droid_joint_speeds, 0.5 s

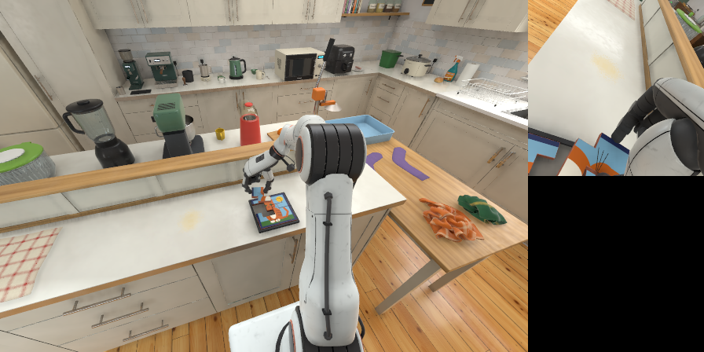R joints 16 29 93 20 77 -134, 632 -28 104, 1 0 -100, 26 97 0, 30, tips 21 30 176, 22 100 178, 9 64 89, -14 60 80, -31 60 72. Torso joints 582. Base. Head -17 41. Camera 23 131 742, 72 -22 -66, -30 -95 0

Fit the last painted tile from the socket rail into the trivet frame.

[-0.02, 0.14, -0.01, -0.17, 0.18, -0.47, 0.89, 0.000, 0.000, 0.000, 0.000, 0.000, 0.000, 0.000, 0.000, 0.000, 0.000, 0.000, 0.000, 0.000, 0.000, 0.000, 0.000, 0.000, 0.000, 0.000, 0.00, 0.00]
